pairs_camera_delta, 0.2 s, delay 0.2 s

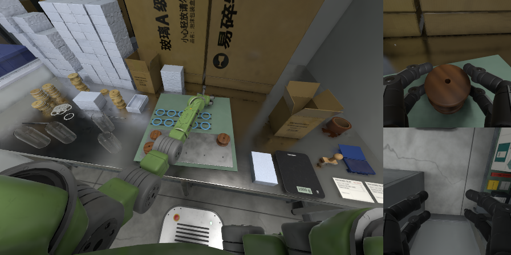R 504 533 588, 0 62 79, 5 -79 61, 57, tips 18 -37 147, 18 37 147, -18 37 147, -18 -37 147. L 105 -215 911, 33 -36 87, 93 29 -23, 46, tips 18 32 146, 18 -30 145, -18 -35 146, -18 35 146. Base. Camera 1405, 0 -61 -79

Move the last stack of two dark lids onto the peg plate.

R: position x=+0 y=+0 z=+0 rotation rx=+0.0 ry=+0.0 rz=+0.0 grip=+1 thumb thumb_x=+0 thumb_y=+1 thumb_z=+0 index index_x=+0 index_y=+0 index_z=+0 middle middle_x=+0 middle_y=+0 middle_z=+0 ring ring_x=+0 ring_y=+0 ring_z=+0 | L: position x=+0 y=+0 z=+0 grip=-3 thumb thumb_x=+0 thumb_y=-1 thumb_z=+1 index index_x=+0 index_y=-1 index_z=+2 middle middle_x=+0 middle_y=+4 middle_z=+1 ring ring_x=+0 ring_y=-4 ring_z=+0 | base forward=+0 left=+0 turn_left=+0.0
